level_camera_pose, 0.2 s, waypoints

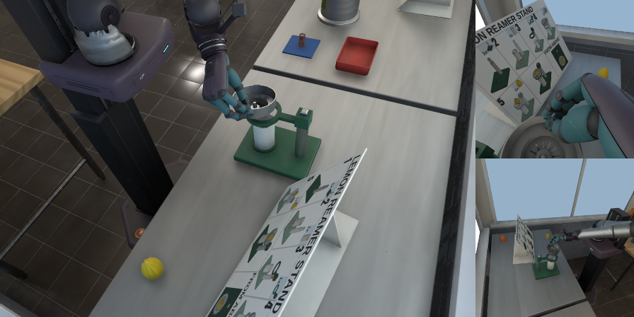R -29 537 522, 56 79 -24, -40 0 -92, 0, tips 14 41 124, 25 50 125, 6 53 125, -10 42 56, -22 42 51. Base. Camera 760, -7 81 59, 100 9 0
R493634380556579476460500408000t500500500i500500500m500500500r500500500l500500500 B500500500

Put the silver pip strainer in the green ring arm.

R497639385557579476461500408000t509537480i494483492m499483491r500501500
